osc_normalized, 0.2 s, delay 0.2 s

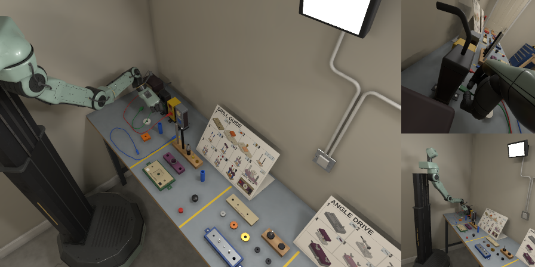R 410 488 54, 17 9 -98, 65 -76 4, 2, tips 24 40 128, 24 68 131, 8 55 75, -14 52 67. Base. Camera 741 -776 1379, -4 63 -77, 100 6 0

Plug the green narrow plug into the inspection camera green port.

[0.007, 0.002, 0.002, 0.000, 0.000, 0.000, 1.00, 0.000, 0.000, 0.000, 0.000, 0.000, 0.000, 0.000, 0.000, 0.006, 0.000, 0.000, 0.000, 0.000, 0.000, 0.000]
